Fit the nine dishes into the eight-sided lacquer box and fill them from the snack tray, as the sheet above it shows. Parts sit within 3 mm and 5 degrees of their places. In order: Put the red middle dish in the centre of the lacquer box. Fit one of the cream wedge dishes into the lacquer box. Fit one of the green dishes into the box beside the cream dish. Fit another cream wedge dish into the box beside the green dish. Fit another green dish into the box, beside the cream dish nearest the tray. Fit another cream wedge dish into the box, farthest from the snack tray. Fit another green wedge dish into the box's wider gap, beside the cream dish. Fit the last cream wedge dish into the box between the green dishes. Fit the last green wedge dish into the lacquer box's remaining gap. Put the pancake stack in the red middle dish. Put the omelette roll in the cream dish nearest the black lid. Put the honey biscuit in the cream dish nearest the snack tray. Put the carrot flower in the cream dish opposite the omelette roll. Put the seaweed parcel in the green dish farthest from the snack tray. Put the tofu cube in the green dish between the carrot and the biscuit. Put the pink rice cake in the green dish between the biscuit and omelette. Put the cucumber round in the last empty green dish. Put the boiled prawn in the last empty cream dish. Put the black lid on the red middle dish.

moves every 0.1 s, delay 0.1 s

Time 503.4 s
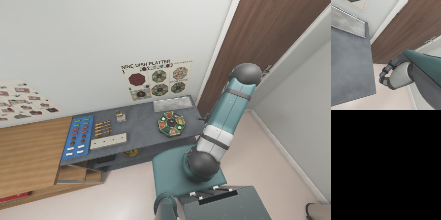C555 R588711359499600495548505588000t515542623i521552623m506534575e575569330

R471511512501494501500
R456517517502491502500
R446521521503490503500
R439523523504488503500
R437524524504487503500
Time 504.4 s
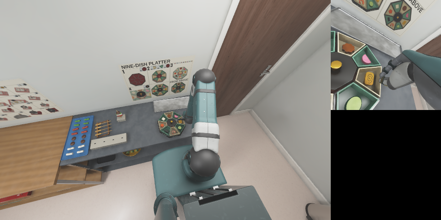C555 R542731377493600500517501599000t515542623i521552623m506534576e545592350

R494506501
hold
hold
R500500500500500500500
hold
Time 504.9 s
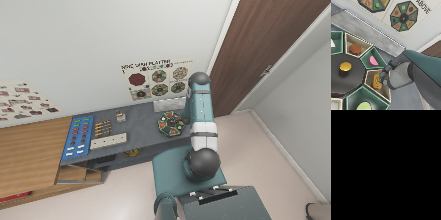C555 R540734378492600501516500599000t515542623i521552623m506534576e543594351

R500503500
R499509500
R500513500
R500513500
R501509499
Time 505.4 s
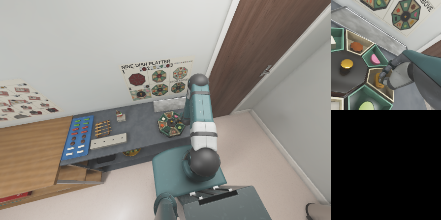C555 R539739378492600501516500599000t515542623i521552623m506534576e543598352

R502504498
R502502497500500499500t501504499
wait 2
R501501499500500500500
hold
R500500499
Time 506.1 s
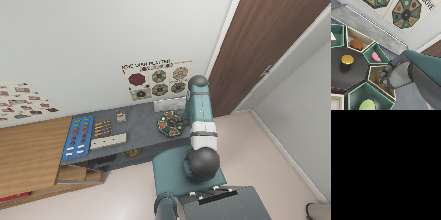C555 R540740378492600501516500599000t516542623i521552623m506534576e544599352

R500496499
R500491500
R500487500
R500487500
R500491500
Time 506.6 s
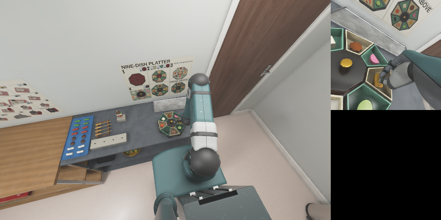C555 R540735377492600501516500599000t516542623i521552623m506534576e543595351

hold
hold
hold
R500499500
R500491500
R501482499
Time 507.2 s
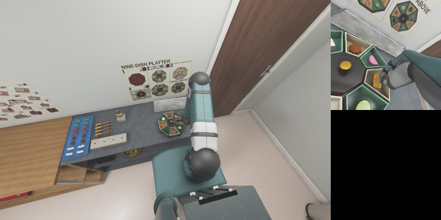C555 R540733377492600501516500599000t516542623i521552623m506534576e543592350

R508471497500501500500
R518466493500504499500
R536471487499507498500
R551480481498510497500
R560485478497512497500
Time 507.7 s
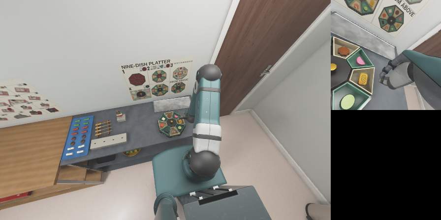C555 R553719373495600501525500597000t516542623i521552623m506534576e553578344

R562487477497513497500t501503499
R561488477497513497500
R558488477497512497500
R550490481497509497500
R539493486497507498500
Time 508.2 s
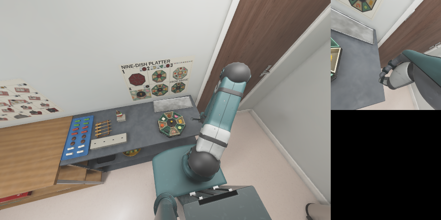C555 R582712362499600497544503590000t516542623i521552623m506534576e571571333

R523496492
R510498496
hold
R501500499500501500500
hold
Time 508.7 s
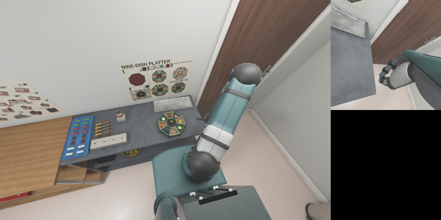C555 R588711359500600495548504588000t516542623i521552623m506534576e575569330

R501500500500500500500
hold
Rt500498501i500504501m500501505
Rt499481504i501523505m499509524
Rt500463503i502539504m499531542
Rt500455500i499540501m499561542
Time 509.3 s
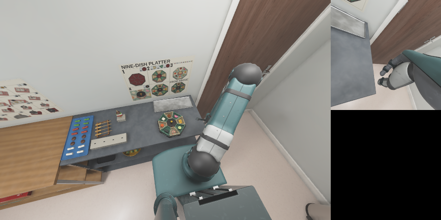C555 R588711359500600495548504588020t515524627i522574628m505544601e575569330

Rt500464496i499532496m499554525
Rt500479496m499539506
Rm500519499
hold
hold
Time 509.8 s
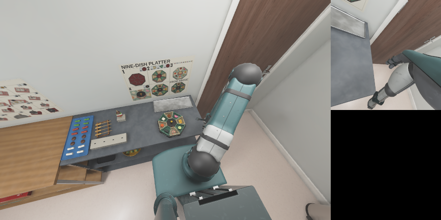C555 R588711359500600495548504588096t515488623i521605624m504605625e575569330

Rm500501500
hold
hold
hold
hold
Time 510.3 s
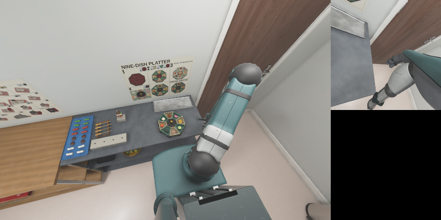C555 R588711359500600495548504588096t515488623i521606624m504606625e575569330

hold
hold
hold
hold
hold
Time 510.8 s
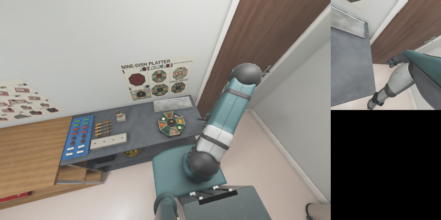C555 R588711359500600495548504588096t515488623i521606624m504606625e575569330

done
